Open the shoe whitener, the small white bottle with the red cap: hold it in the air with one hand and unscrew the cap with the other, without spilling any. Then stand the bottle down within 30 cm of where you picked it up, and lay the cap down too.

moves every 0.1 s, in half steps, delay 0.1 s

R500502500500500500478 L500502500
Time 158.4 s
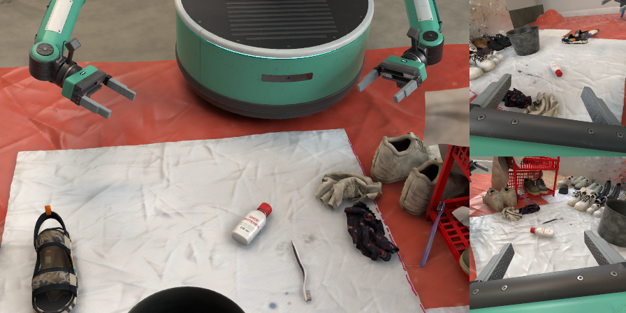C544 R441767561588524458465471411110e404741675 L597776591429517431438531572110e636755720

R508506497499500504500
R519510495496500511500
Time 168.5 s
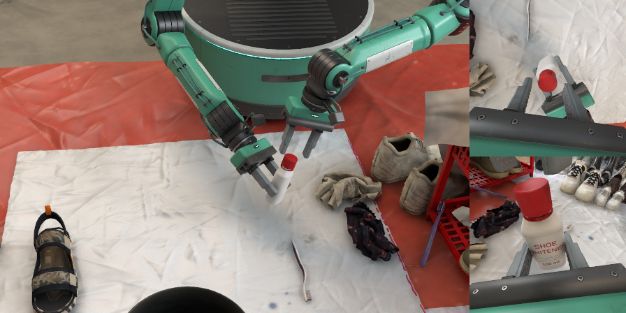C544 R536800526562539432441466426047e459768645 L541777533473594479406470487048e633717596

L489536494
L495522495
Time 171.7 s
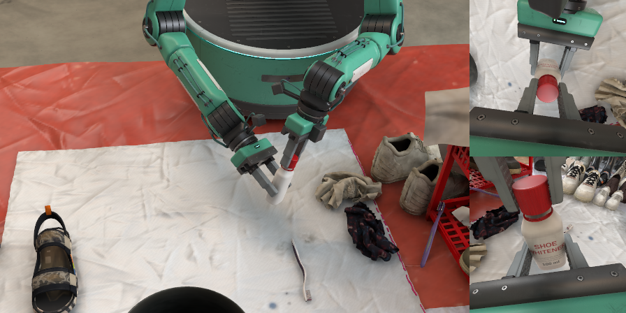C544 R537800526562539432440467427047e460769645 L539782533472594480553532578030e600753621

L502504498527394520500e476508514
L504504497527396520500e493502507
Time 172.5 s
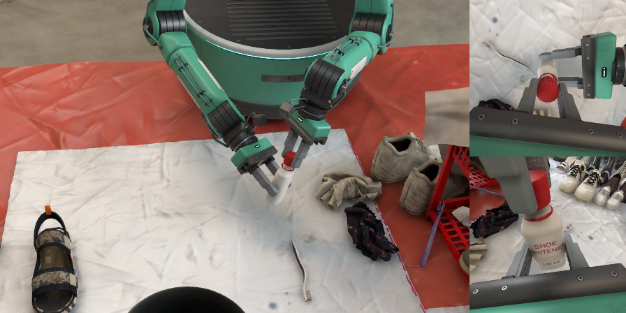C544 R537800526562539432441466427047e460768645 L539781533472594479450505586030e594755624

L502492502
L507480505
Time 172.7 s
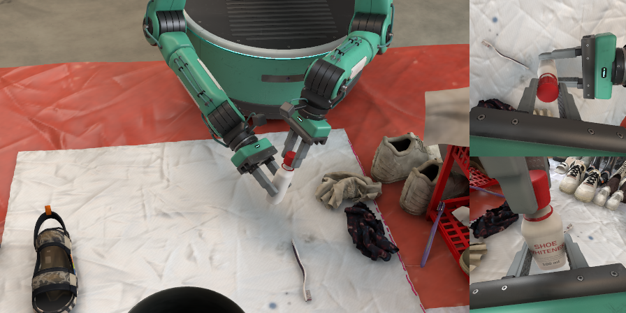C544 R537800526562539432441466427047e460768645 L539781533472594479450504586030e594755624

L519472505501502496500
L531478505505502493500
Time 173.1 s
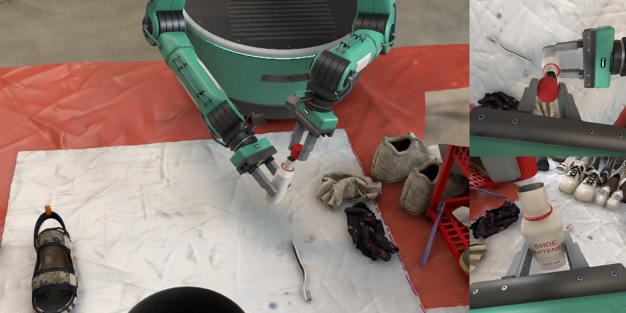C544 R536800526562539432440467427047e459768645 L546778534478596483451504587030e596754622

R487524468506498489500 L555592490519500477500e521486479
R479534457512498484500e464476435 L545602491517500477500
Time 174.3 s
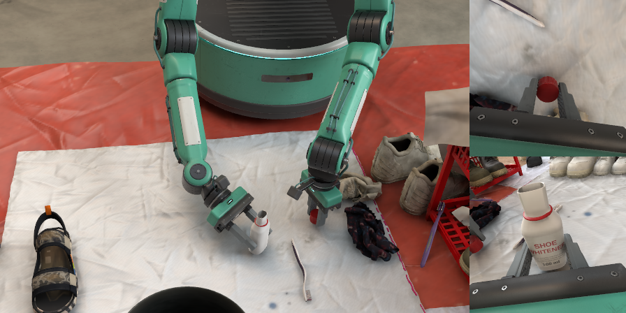C544 R527822506573534441437500422047e470760619 L560829531500600500452500588030e591747613

L500510500
hold
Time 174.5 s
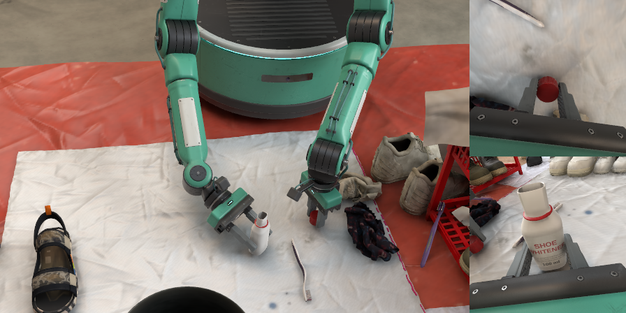C544 R527823506573534441437500422047e470760619 L560830531500600500452500588030e591746613

hold
hold
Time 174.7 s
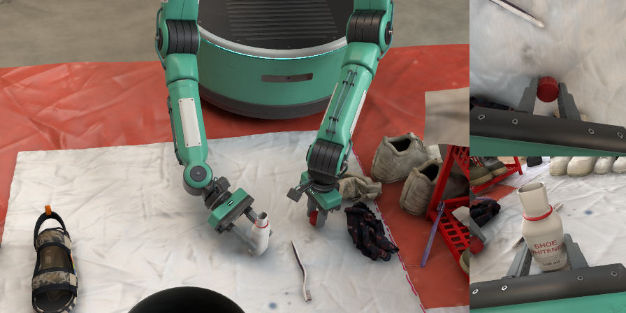C544 R527823506573534441437500422047e471760618 L560830531500600500452500588030e590746613

R498506500
R500510500
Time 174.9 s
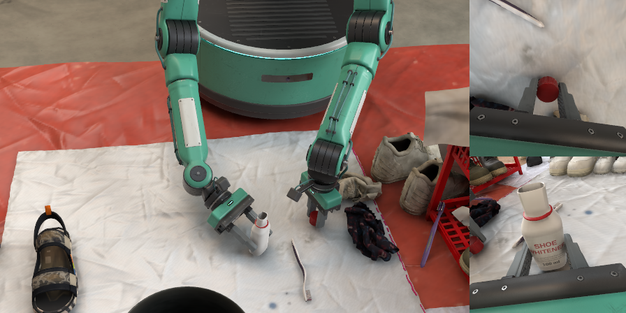C544 R527823506573534441437500422047e471760618 L560830531500600500452500588030e590746613

R500514500
R500514498500498500500
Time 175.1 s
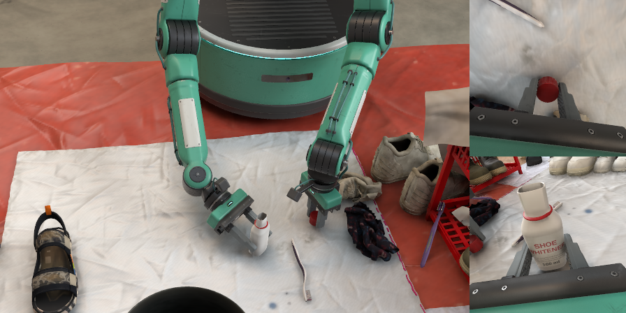C544 R527824506573534441437500422047e472760618 L560830531500600500452500588030e590746613

R500516500
R500504500500500500500
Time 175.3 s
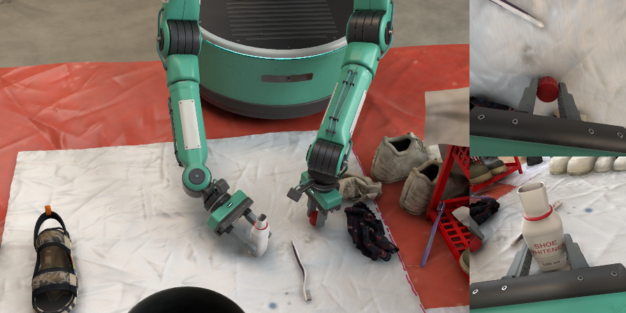C544 R526825506574534442438500422047e472760617 L560830531500600500452500588030e590746613

hold
hold
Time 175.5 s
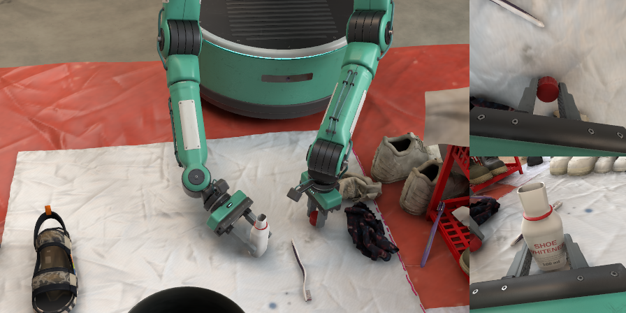C544 R526825506573534441437500422047e472760617 L560830531500600500452500588030e590746613

hold
hold
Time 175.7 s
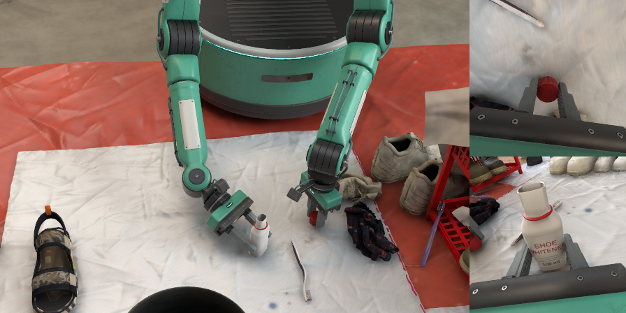C544 R526825506573534441437500422047e472760617 L560830531500600500452500588030e590746613

hold
hold
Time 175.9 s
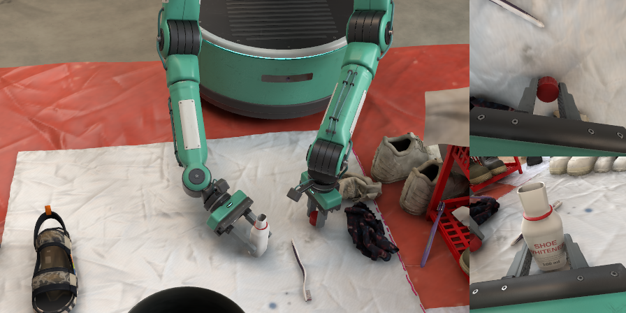C544 R526825506573534441438500422047e472760617 L560830531500600500452500588030e590746613

L500508500
L500512500
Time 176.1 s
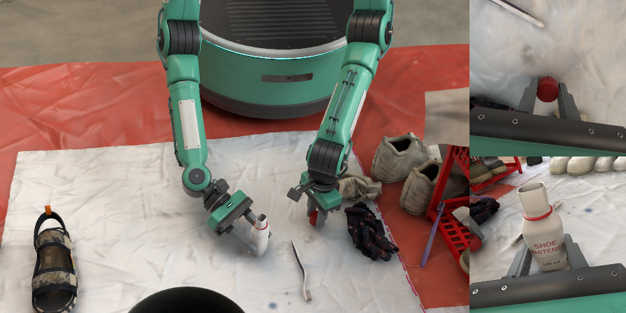C544 R526825506573534441438500422047e472760617 L560831531500600500452500588030e590746613

L500516498
L500516498
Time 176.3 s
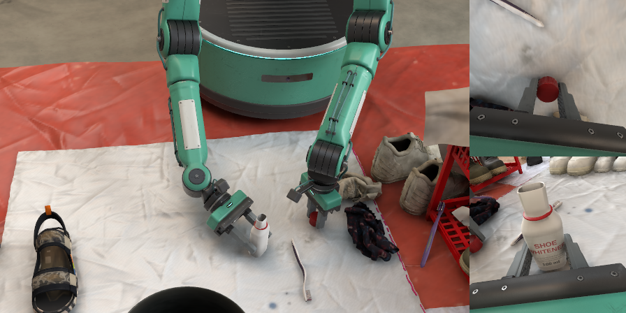C544 R526825506573534441438500422047e472760617 L560831531500600500452500588030e590746612

L500516500
L500516500
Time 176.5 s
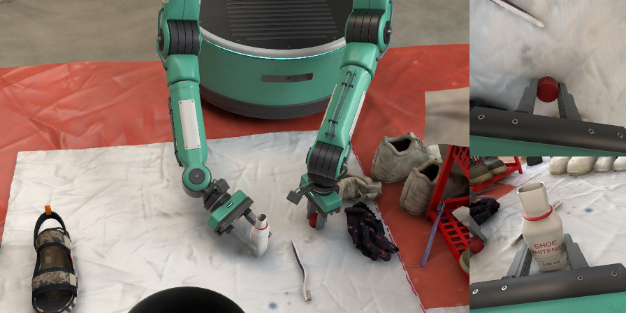C544 R526825506573534441438500422047e472760617 L560832531500600500452500588030e589745612

L500504500
hold
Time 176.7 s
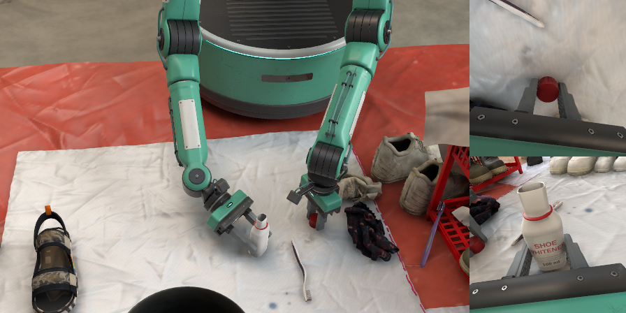C544 R526825506574534441438500422047e472759617 L560832531500600500452500588030e589745612

hold
hold
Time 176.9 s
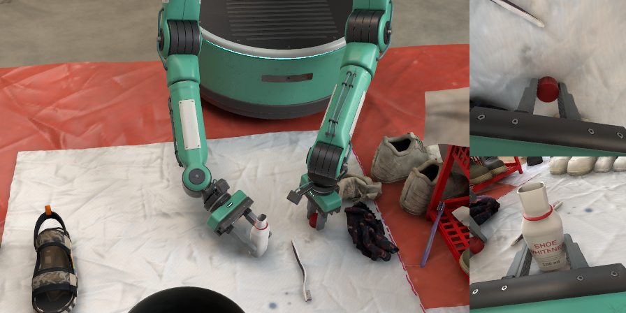C544 R526825506574534441438500422047e472760617 L560832531500600500452500588030e589745612

hold
hold
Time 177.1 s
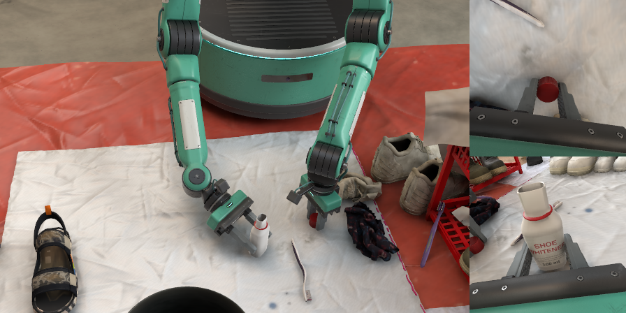C544 R526825506574534441438500422047e472760617 L560832531500600500452500588030e589745612

R500504500500500500529 L500504500500500500513
hold
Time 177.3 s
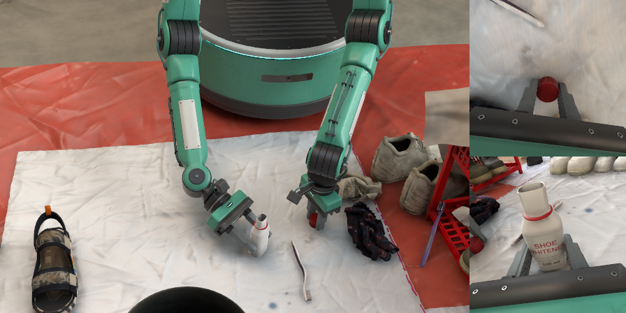C544 R526825506574534441438500422047e472760617 L560832531500600500452500588030e589745612

hold
hold
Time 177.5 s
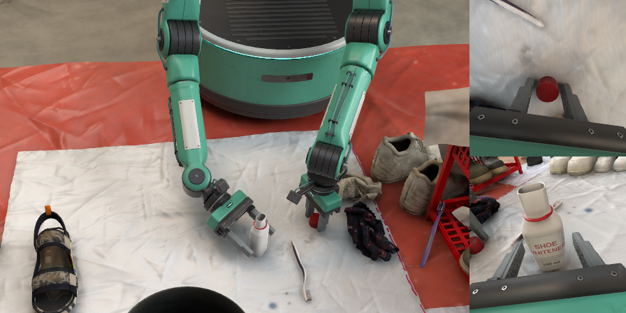C544 R526825506574534441438500422076e472760617 L560833531500600500452500588043e589746612

R498502500 L500498498
R491498505 L500484498
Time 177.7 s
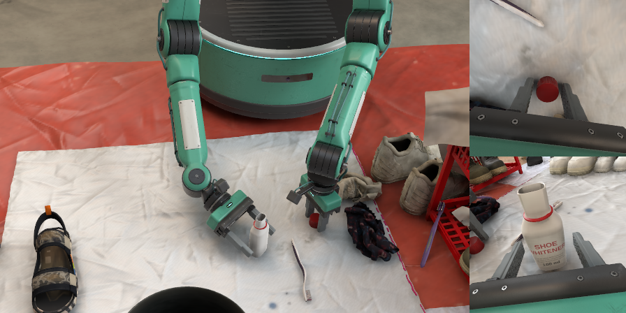C544 R526825506574534441438500422076e472760617 L560832531500600500452500588043e589746612

R478492515 L500464500496500501517
R465482525 L500442500488502504500
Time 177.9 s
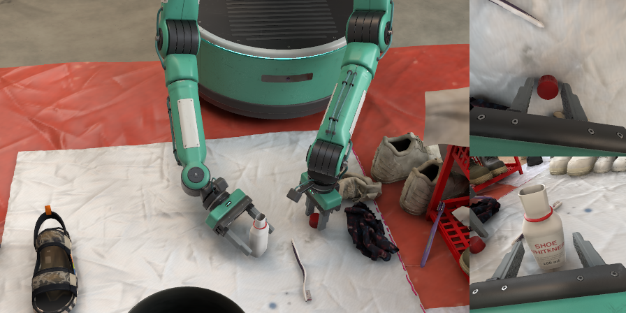C544 R525824507573534441437500422076e471760618 L560830530500600500452500588043e590746612

R458470532 L502428502479504505500
R458456532 L503426504469504507500
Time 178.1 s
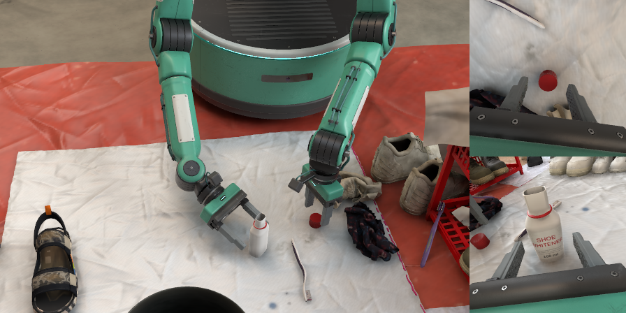C544 R520820511573534441437500422076e463763626 L560820531498600492453506588060e596752620

R460450532 L501430508465504509500e555546571
R468444527 L501432510465504509500e554538567
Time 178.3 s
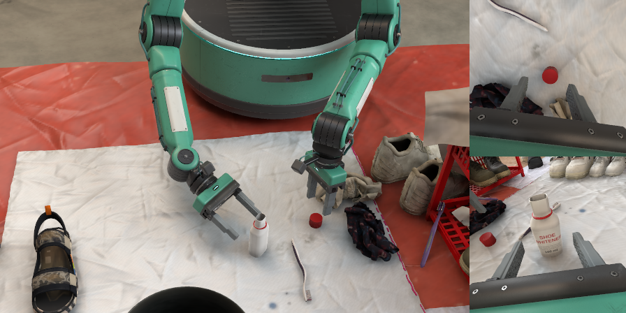C544 R516815515573534441437500422076e455764632 L560813532495598479454516587060e602757627

R473440522 L504434512463506508500
R480438515 L504440514465506507500
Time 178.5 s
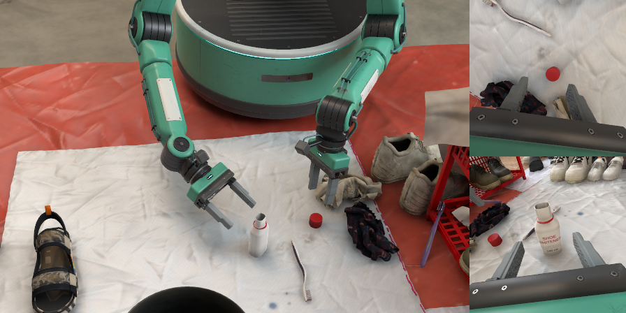C544 R514810517573534441437500422076e452764634 L560807532492595470455524586060e605759630

R487448510 L504450514471504506500
R493464507 L502466512481502505500
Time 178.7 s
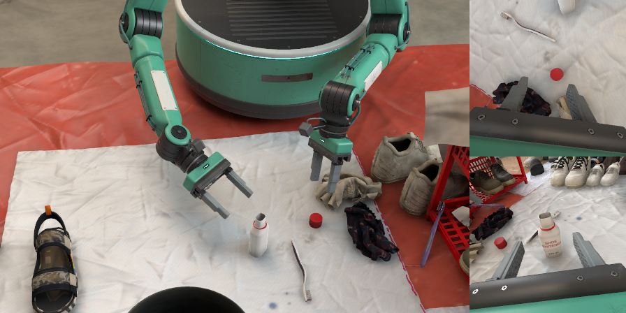C544 R512803518573534441437500422076e445763636 L561801534489590459456533583060e609762637

R496480503 L503482508488502504500
R498492500 L500494502
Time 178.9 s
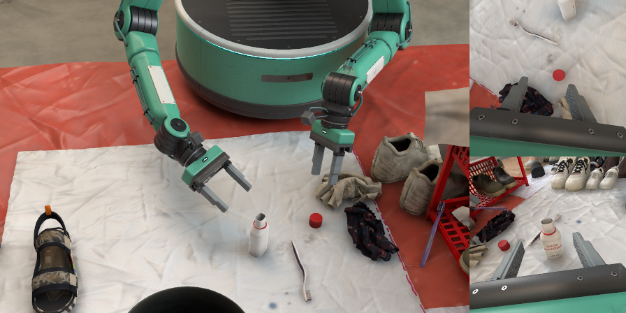C544 R511800519573534441437500422076e442762637 L561797535487587453456537581060e611764641

L500502500498500500500
L500504500
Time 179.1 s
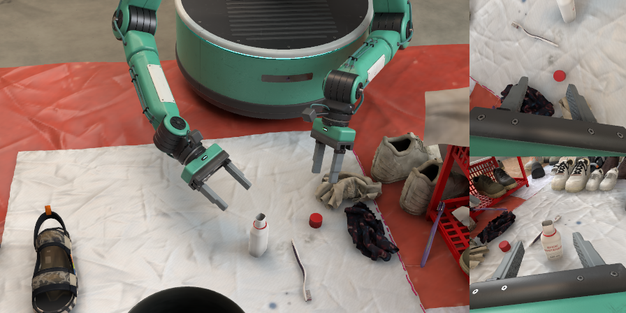C544 R511799519573534441437500422076e441762637 L561796535486587452456538581060e612764642

hold
hold
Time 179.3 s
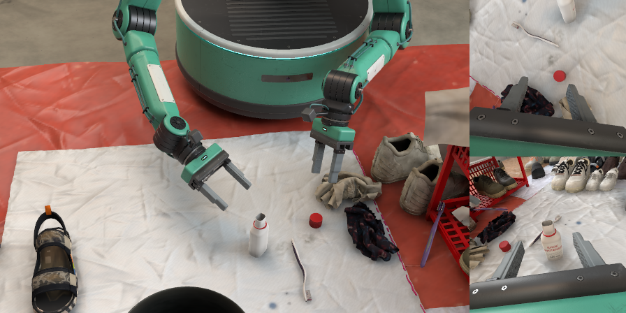C544 R511799519573534441437500422076e441762637 L561797536487586452456539581060e612764642

hold
hold
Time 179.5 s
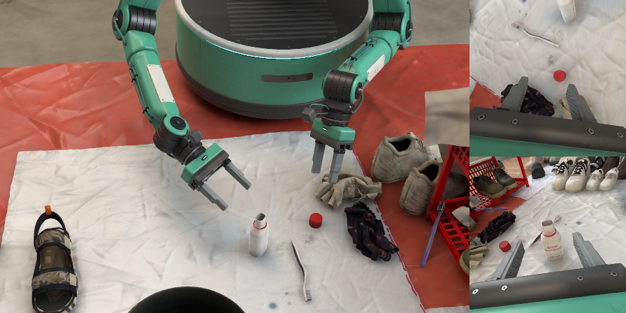C544 R511799519573534441437500422076e441762637 L561797536487586452456539581060e612764642

hold
hold
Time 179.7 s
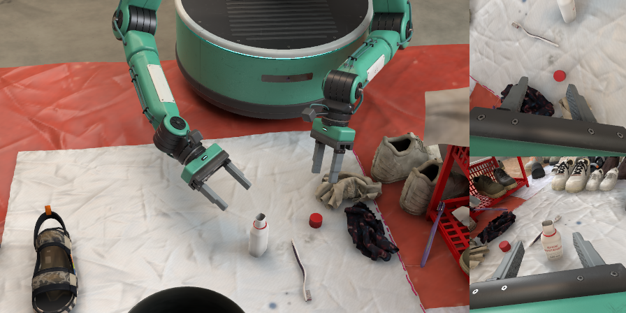C544 R511799519573534441437500422076e441762637 L561797536487586452456539581060e612764642

hold
hold
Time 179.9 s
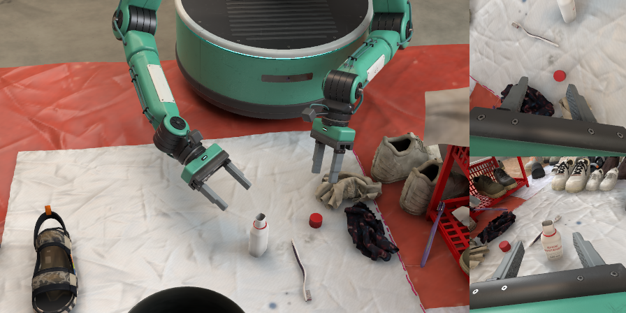C544 R511799519573534441437500422076e441762637 L561797536487586452456539581060e612764642

done
